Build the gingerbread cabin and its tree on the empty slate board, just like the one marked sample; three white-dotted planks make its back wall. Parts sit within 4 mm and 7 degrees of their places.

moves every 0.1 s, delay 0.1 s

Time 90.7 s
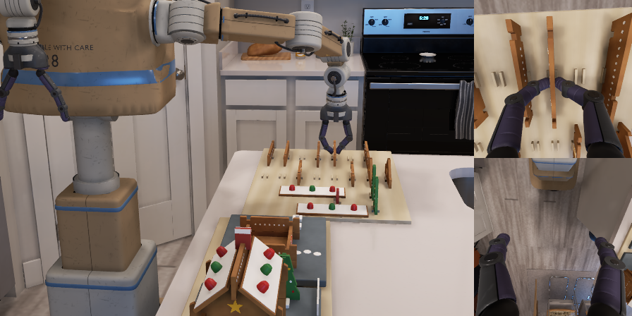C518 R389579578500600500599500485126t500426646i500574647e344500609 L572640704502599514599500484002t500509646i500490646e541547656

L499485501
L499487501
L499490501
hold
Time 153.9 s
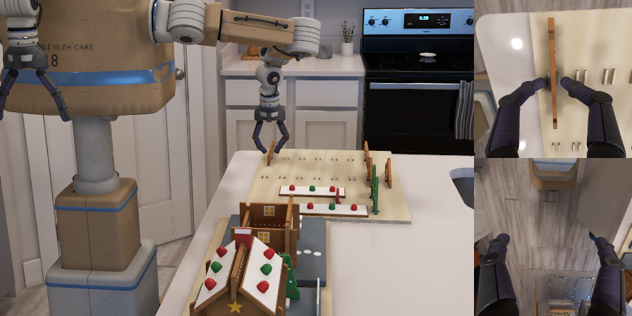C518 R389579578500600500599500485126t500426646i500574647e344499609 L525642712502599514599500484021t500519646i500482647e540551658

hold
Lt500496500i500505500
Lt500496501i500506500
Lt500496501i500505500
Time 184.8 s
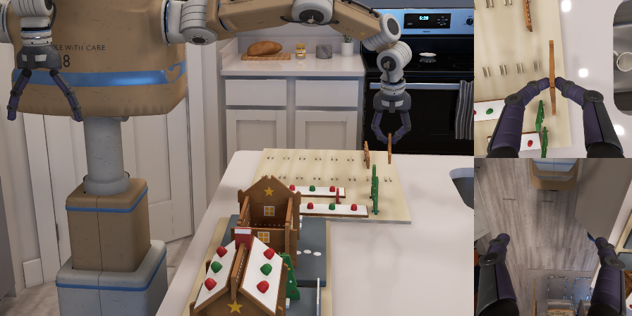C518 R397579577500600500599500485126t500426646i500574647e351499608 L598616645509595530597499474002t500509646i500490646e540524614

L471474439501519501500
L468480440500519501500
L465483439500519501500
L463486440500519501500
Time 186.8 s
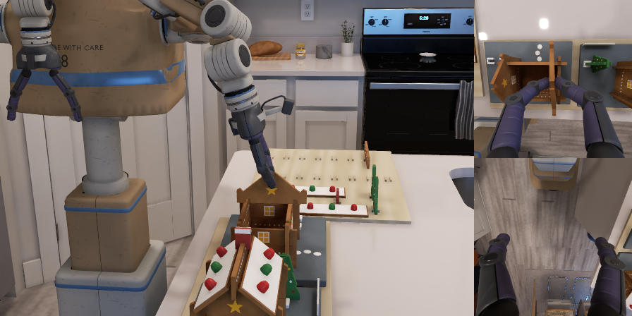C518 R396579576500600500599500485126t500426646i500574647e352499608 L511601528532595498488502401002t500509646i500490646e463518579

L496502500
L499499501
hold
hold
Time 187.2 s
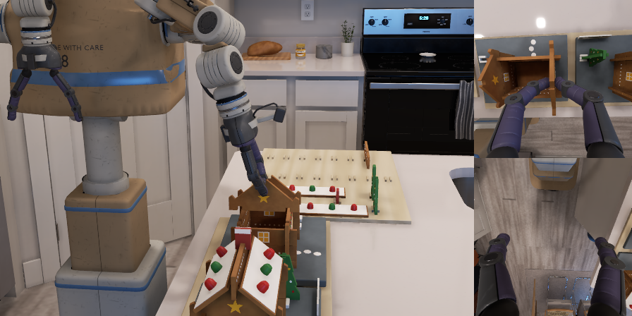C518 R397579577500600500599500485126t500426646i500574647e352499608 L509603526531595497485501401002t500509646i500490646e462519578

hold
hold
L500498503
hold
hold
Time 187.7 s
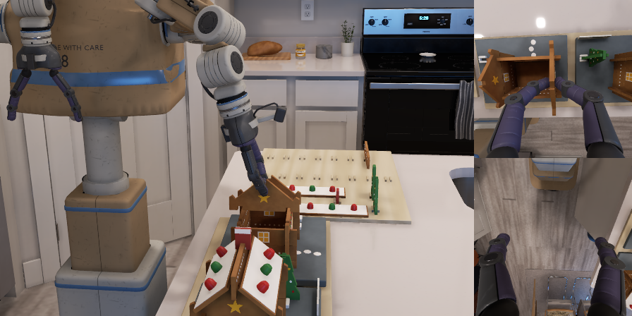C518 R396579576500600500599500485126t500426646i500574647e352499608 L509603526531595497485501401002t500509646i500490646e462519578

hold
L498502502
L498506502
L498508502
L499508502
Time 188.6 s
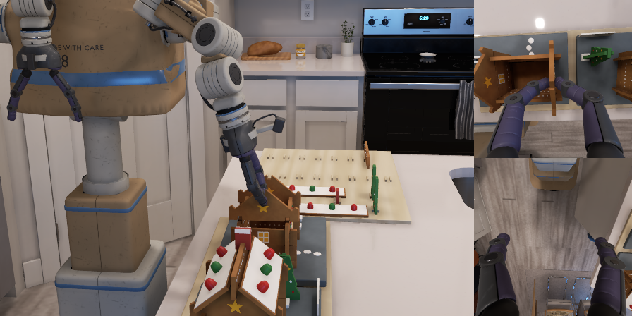C518 R397579577500600500599500485126t500426646i500574647e352499608 L508609526531595496484501401002t500509646i500490646e461522578

L499504502
L499504502
L499505502
L499504502
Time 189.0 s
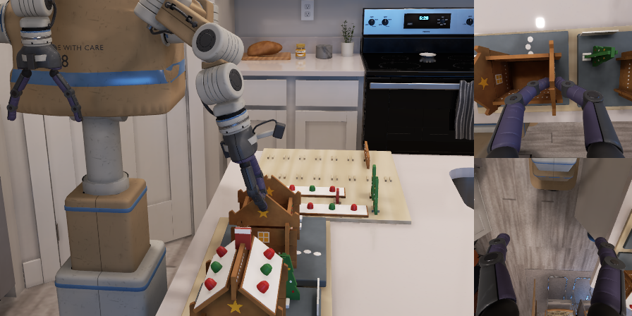C518 R397579576500600500599500485126t500426646i500574647e352499608 L508611526531595496485501401002t500509646i500490646e461524577

L499501502
L499499502
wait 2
Lt500496498i500506497
Lt500501500i500501500
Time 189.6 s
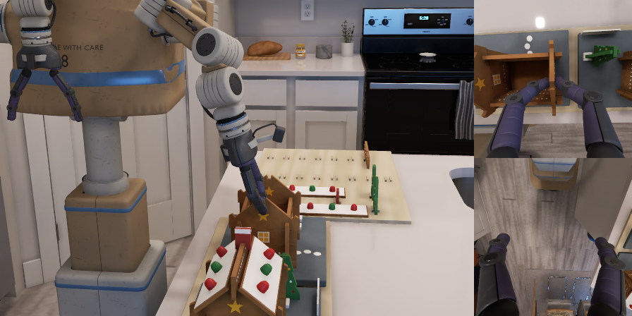C518 R397579577500600500599500485126t500426646i500574647e352499608 L508613526531595496485501401003t500509646i500490646e462525577

Lt500502500i500498500
Lt500504500i500496500
Lt500509500i500492500
hold
Lt500505500
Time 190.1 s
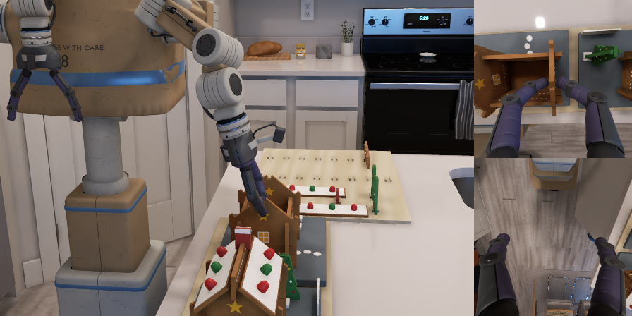C518 R397579576500600500599500485126t500426646i500574647e352499608 L508613526531595496485501401015t500516646i500484646e462525577

hold
L499493502
L499485502
L501478503
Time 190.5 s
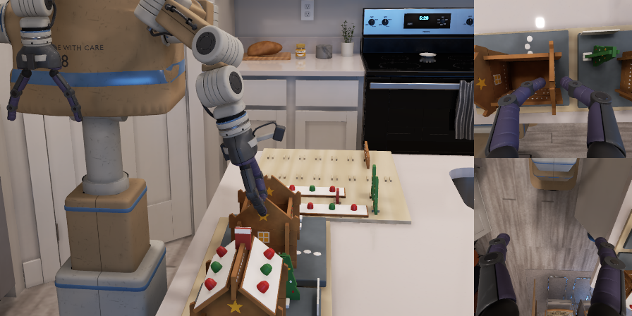C518 R397579576500600500599500485126t500426646i500574647e352499608 L508611526531595496485501401021t500519646i500481646e461525577

L504473504500499500500
L514476506500496501500
L528484511501492503500
L542492518502489504500
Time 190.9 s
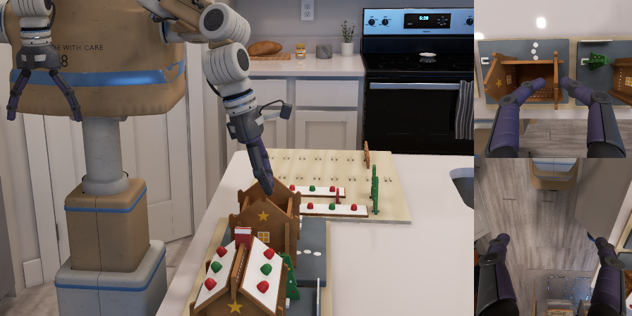C518 R396579577500600500599500485126t500426646i500574647e352499608 L511603527531595497487501401021t500519646i500481646e463518578

L553500524502486504500
L559506531501484504500
L559510537501484504500
L558511542501483503500
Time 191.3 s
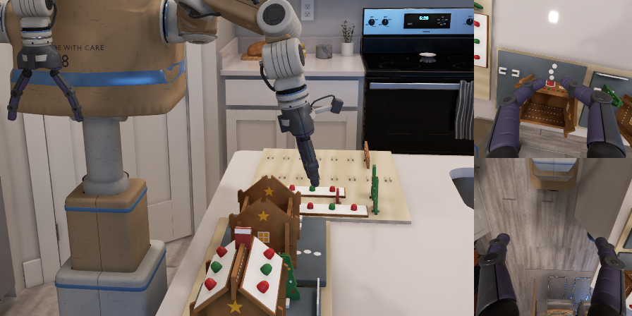C518 R397579576500600500599500485126t500426646i500574647e352499608 L537603540523597505511503401021t500519646i500481646e481517578

L555512544501484503500
L552513548501484502500e546505511
L549513551501484501500e543507513
L546513554501484501500
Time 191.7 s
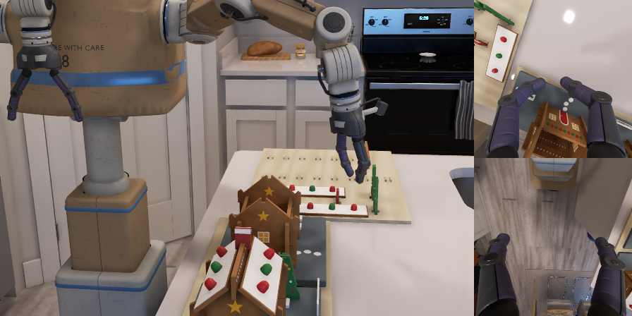C518 R397579577500600500599500485126t500426646i500574647e351499608 L558609557517598511532505405021t500519646i500481646e501519581

L543512555501485501500
L540511558501485500500
L538510562501485499500
L534509563501485499500
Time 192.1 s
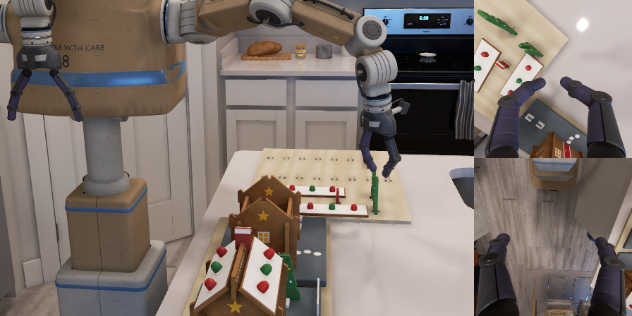C518 R397579577500600500599500485126t500426646i500574647e351499608 L579616586511598517556508418021t500519646i500481646e518523590

L531508565501485499500
L528508567501485499500
L524507567501486498500
L521506570501486498500
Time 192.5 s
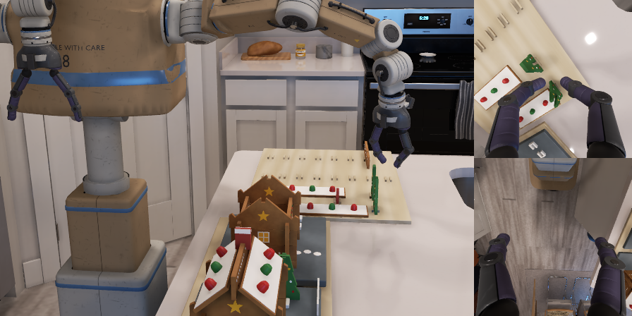C518 R397579577500600500599500485126t500426646i500574647e351499608 L591621615508598520574508433021t500519646i500481646e532527602

L518505571501486498500
L515504570501486497500
L512503571502486497500
L508503573502486496500
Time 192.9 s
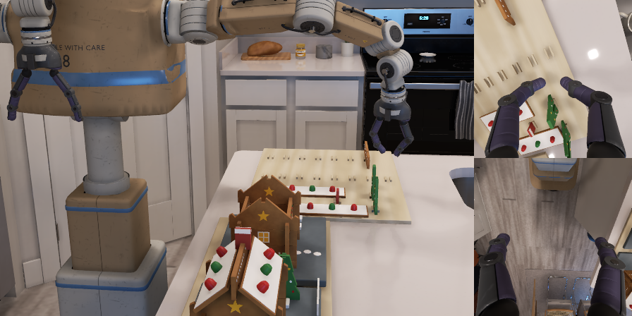C518 R397579577500600500599500485126t500426646i500574647e351499608 L598623647506597524587507450021t500519646i500481646e542531617

L505503573501486496500
L501503571501487496500
L498505570502487496500
L496507565502488496500
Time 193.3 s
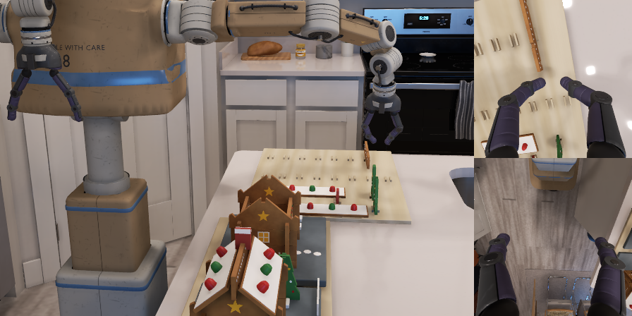C518 R397579577500600500599500485126t500426646i500574647e351499608 L599626678505596527595503470021t500519646i500481646e548537634

L494509554502490497500
L495511538501493498500
L497512521501496498500
L497510510
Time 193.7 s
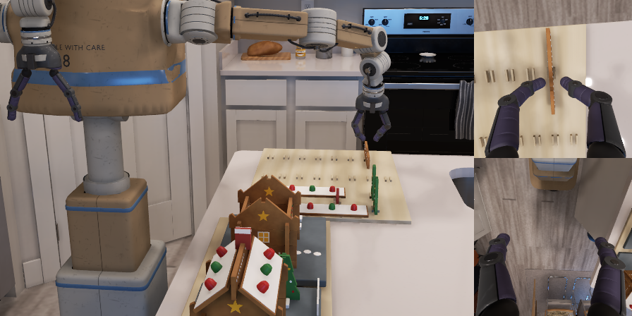C518 R396579577500600500599500485126t500426646i500574647e351500608 L596631699504595530599501483021t500519646i500481646e549545650

hold
hold
hold
hold
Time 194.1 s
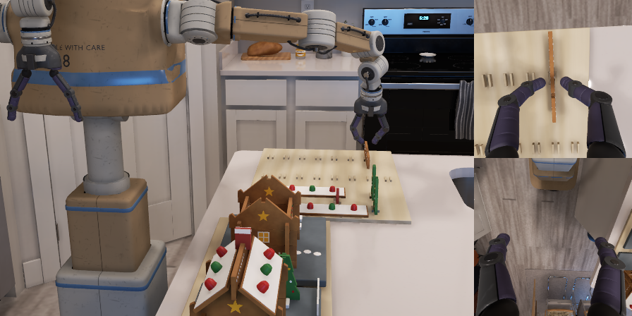C518 R397579577500600500599500485126t500426646i500574647e351500608 L596633700505595531599500484021t500519646i500481646e549546651

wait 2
L498499500
hold
L498499500
hold
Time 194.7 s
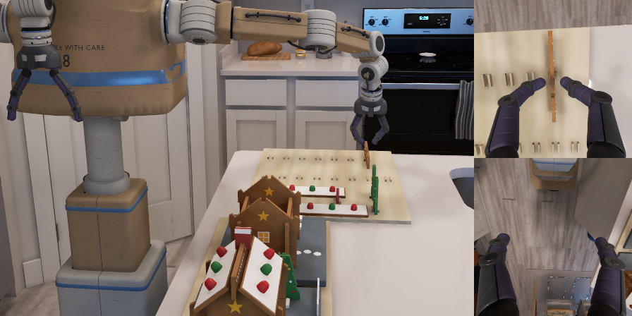C518 R397579577500600500599500485126t500426646i500574647e351500608 L596633700505595531599500484021t500519646i500481646e549546651

hold
L497503501
L497507502499499500500
L497510502
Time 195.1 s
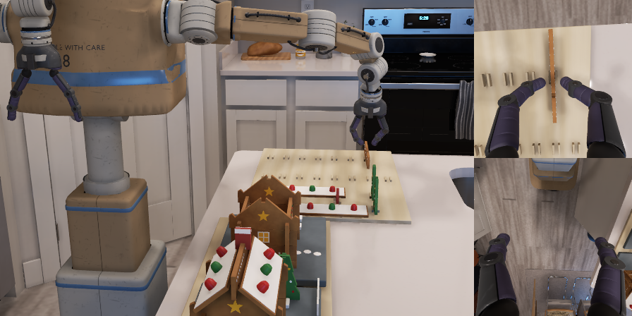C518 R396579577500600500599500485126t500426646i500574647e351500608 L596634700505595531599500484021t500519646i500481646e549546651

L498512501
L498512501
L498509501
L498504501
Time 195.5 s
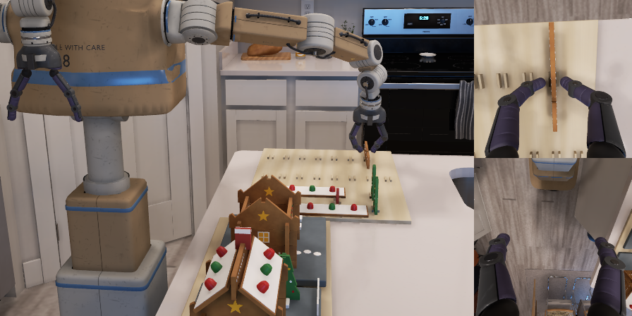C518 R397579577500600500599500485126t500426646i500574647e351500608 L596640700504595530599500485021t500519646i500481646e548549653

hold
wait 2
Lt500495500i500505500
hold
Lt500495500i500505500
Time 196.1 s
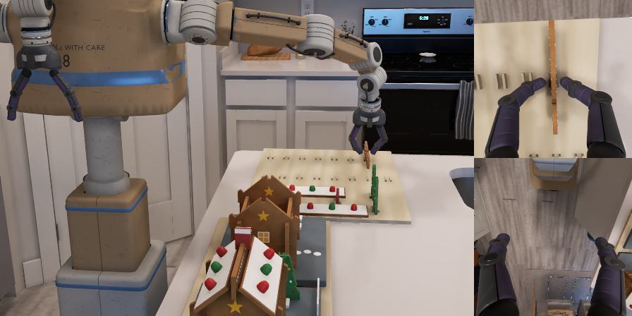C518 R396579577500600500599500485126t500426646i500574647e351500608 L595641700505595530599500485020t500518646i500482647e548550653

Lt500495500i500505500
Lt500495500i500505500
Lt500495500i500505500
Lt500495500i500505500
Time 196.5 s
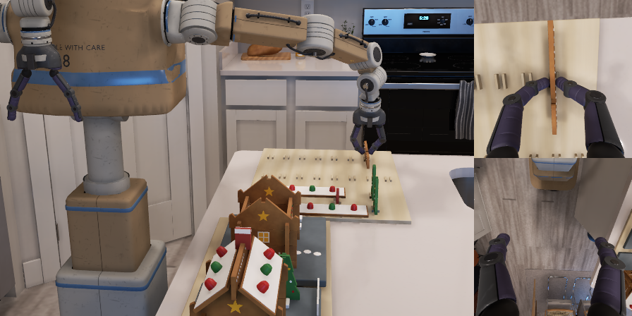C518 R397579577500600500599500485126t500426646i500574647e351500608 L595641700505595530599500485006t500511646i500488647e548550653

Lt500498499i500504498
Lt500496497i500509496
Lt500493496i500513494
L499495501t500492496
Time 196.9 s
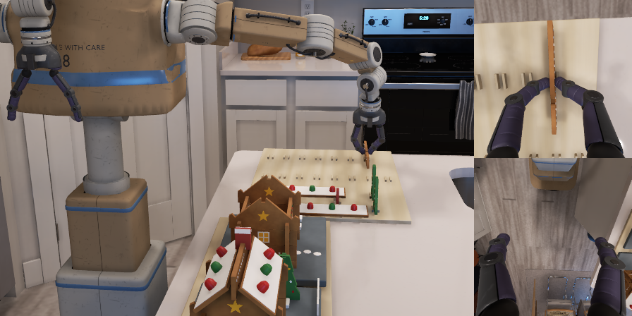C518 R396579577500600500599500485126t500426646i500574647e351500608 L595641700505595530599500485003t500510646i500490647e548550653

L499487501t500491497
L498481501
L498480501
L498484500t500492496
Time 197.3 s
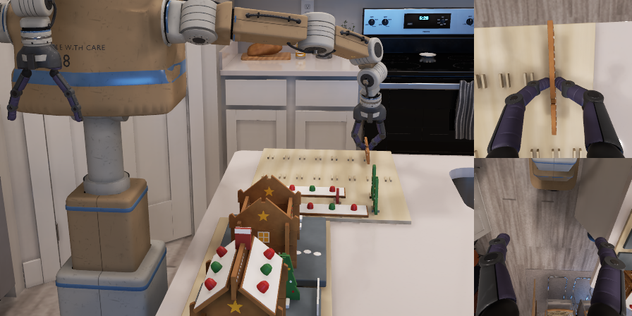C518 R397579577500600500599500485126t500426646i500574647e351500608 L596637700505595530599500484002t500509646i500490646e549547652

hold
L498498501
hold
hold
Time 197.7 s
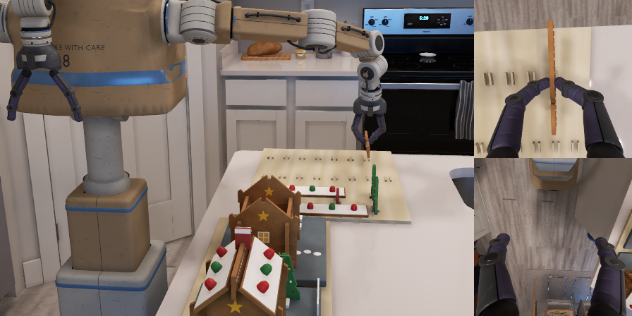C518 R397579577500600500599500485126t500426646i500574647e351500608 L596633700505595530599500485002t500509646i500490646e549546651

L496490497500502500500
L493481492500505500500
L486476480500512500500
L479474468500519500500
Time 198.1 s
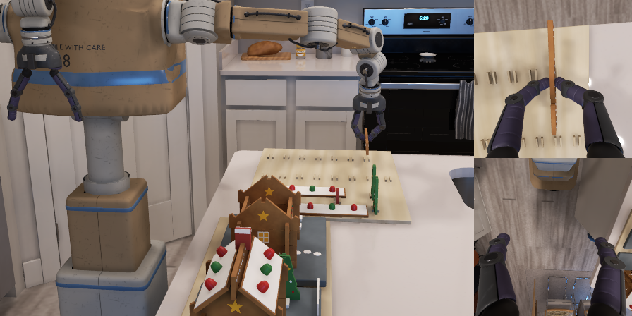C518 R397579577500600500599500485126t500426646i500574647e351500608 L595629698506595530598500481002t500509646i500490646e549543646

L470472455500527501500
L465475448501531501500
L462477442501535501500
L463481443501535502500
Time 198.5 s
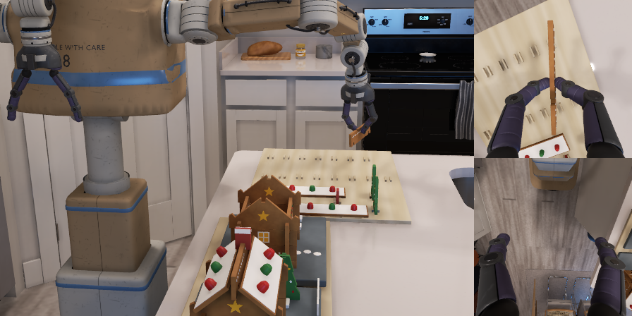C518 R396579576500600500599500485126t500426646i500574647e351500608 L584618678518595526584499445002t500509646i500490646e543529620

L463483442500535502500
L463484441500536502500
L463485443500535502500
L463486442500536501500
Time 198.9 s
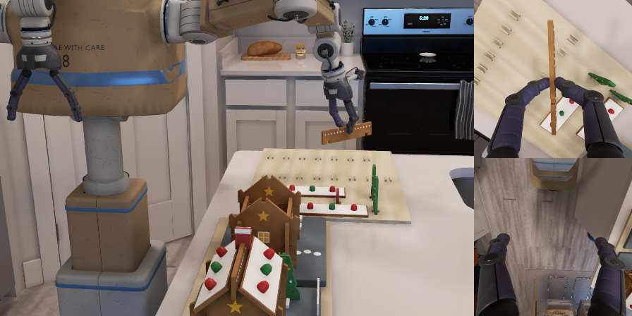C518 R396579577500600500599500485126t500426646i500574647e352499608 L570611652528595515544501410002t500509646i500490646e528520599

L463487441500536501500
L463487441501536501500
L465488443500535501500
L465489442500535501500
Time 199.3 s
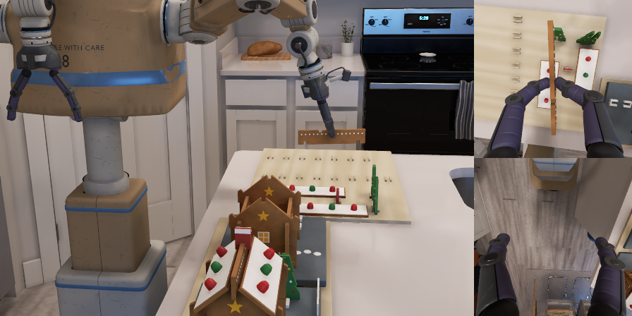C518 R396579576500600500599500485126t500426646i500574647e352499608 L555605624532595500492503400002t500509646i500490646e506514585

L465489442500535501500e448488493
L464489442500536500500e449490497
L465490443500535500500e454494500
L465491442500535500500
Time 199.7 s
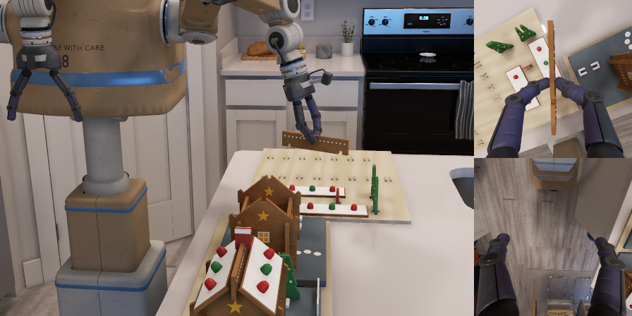C518 R396579577500600500599500485126t500426646i500574647e352499608 L540601597527595485442504419002t500509646i500490646e483509581

L465491442500535500500
L466491444500535500500
L466492444499535500500
L467494444499533500500
